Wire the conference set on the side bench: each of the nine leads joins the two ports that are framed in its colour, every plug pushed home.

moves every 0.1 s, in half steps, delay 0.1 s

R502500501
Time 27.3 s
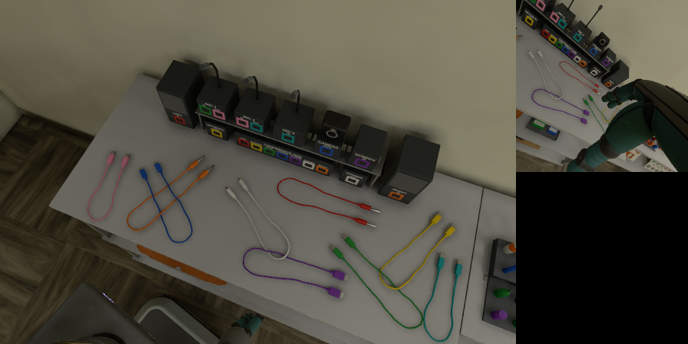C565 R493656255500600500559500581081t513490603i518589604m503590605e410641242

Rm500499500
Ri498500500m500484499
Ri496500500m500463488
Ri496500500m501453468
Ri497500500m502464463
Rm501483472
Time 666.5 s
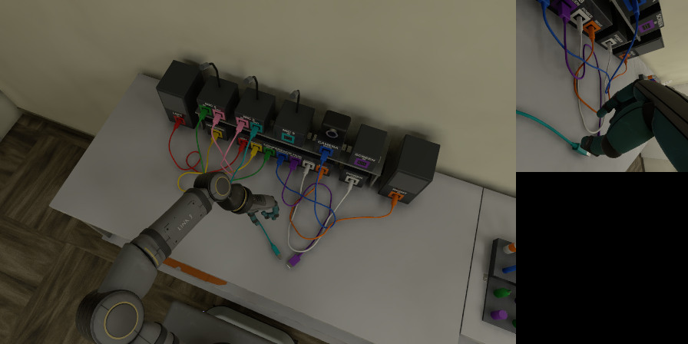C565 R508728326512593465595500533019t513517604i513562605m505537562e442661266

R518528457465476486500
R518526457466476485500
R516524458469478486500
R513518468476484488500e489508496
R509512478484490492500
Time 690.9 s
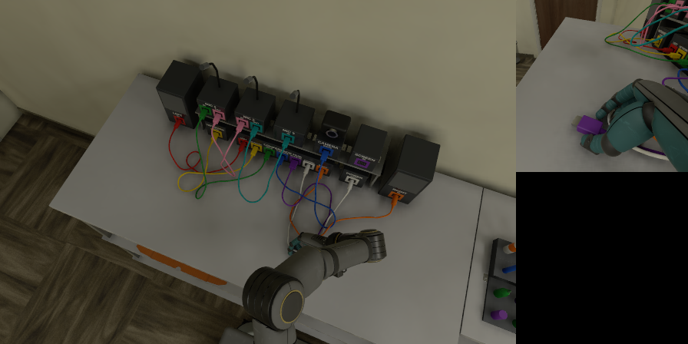C565 R527745308457582463435500576014t513520605i513557606m506537562e510666274

Rt499505500i500493500
Ri500493500
Rt500503499i501495498
Rt501509497i502490496m500500498
Rt501514495i502486494m500500497
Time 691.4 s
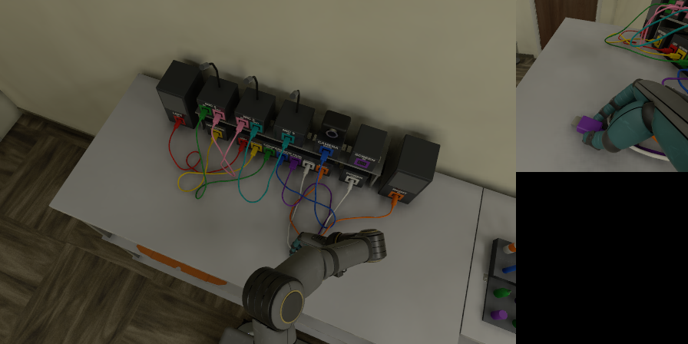C565 R527745308457582463435499576009t513523605i513552606m506537562e510666274

Rt500510497i501491497
Rt500506498i501495498m500500497
hold
Rt500506499m500500497
hold
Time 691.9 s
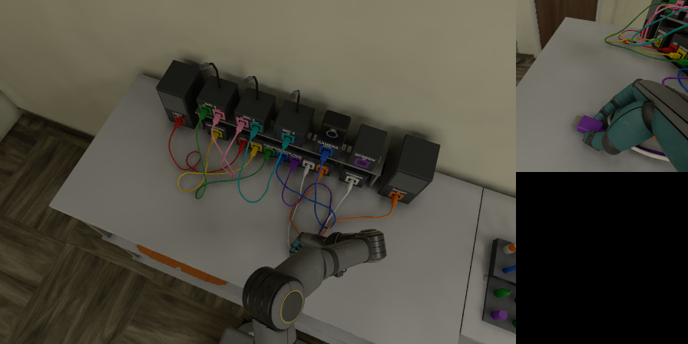C565 R527745308457582463435500576008t513523604i513552605m506537558e510666274

hold
R500494497t500510497i501490497m500500498
R501488494t501514496i502486496
R505480484500508500500t501515496m500501498
R514474475500518500500i502486495
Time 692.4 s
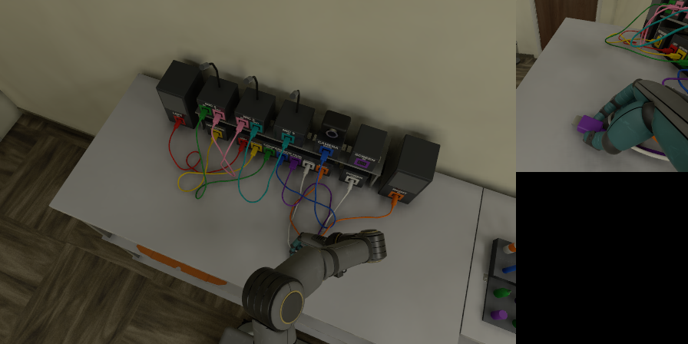C565 R527744307457582463435500576008t513524604i513551605m506537555e509665273

R525472467500530500500m500501498
R534470465498538501500
R540468473498544501500
R541466482500546500500
R540466487500546500500
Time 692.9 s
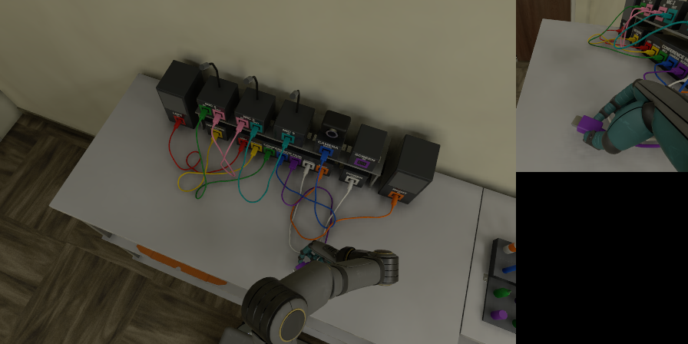C565 R533737301449582476457500590008t513524604i513551605m506538553e510657265

R539466489500546500500
R539466489498546501500
R539466489500548500500
R537466493500548500500
R535466497500546500500
